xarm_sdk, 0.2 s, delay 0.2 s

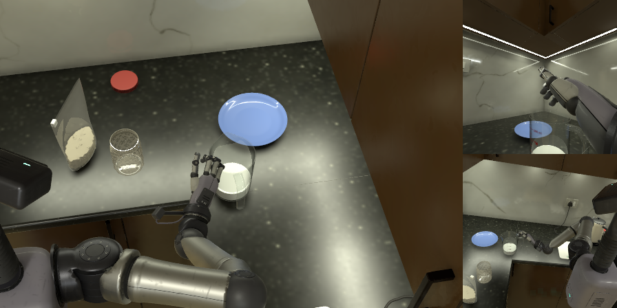R 380 -388 190, 94 10 -32, 30 -71 64, 0, tips 54 80 67, 20 67 88, 4 71 93, -11 66 89. Camera -543 -299 1490, 59 -11 -80, -17 -99 1
arm.set_servo_cartesian([379.9, -387.7, 190.2, 116.9, -44.1, 76.7])
arm.set_gripper_position(0)
arm.move_thumb(53.7, 80.1, 67.2)
arm.move_index(19.6, 67.4, 88.2)
arm.move_middle(4.0, 70.8, 93.0)
arm.move_ring(-11.3, 65.6, 88.8)

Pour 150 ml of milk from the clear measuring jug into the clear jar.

arm.set_servo_cartesian([360.2, -409.7, 181.6, 117.6, -39.7, 70.2])
arm.move_thumb(54.2, 80.6, 66.4)
arm.move_index(19.6, 67.3, 88.2)
arm.move_middle(4.0, 70.6, 92.8)
arm.move_ring(-11.6, 65.5, 89.2)
